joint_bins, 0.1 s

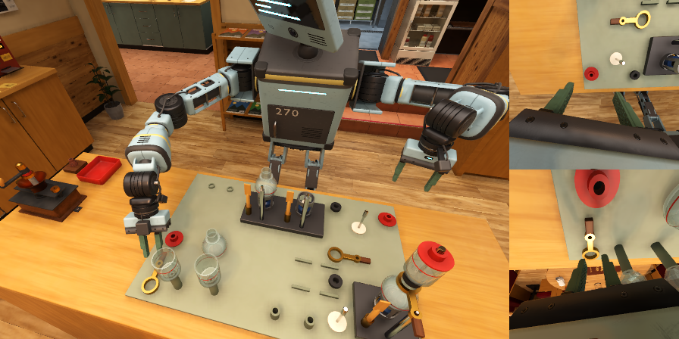R joints 107 37 -96 53 -87 52 -2, 726 -343 91, 46 15 -88, -31 95 0, 28. L joints 129 69 -93 114 -78 99 -149, 421 352 240, 0 0 -100, -26 -96 0, 73. Torso joints 450. Base. Camera 1006 38 750, -71 -18 -68, -24 97 -1

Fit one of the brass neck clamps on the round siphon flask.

125 120 126 117 124 124 138 64 128 128 128 128 128 128 128 168 128 128 128 128
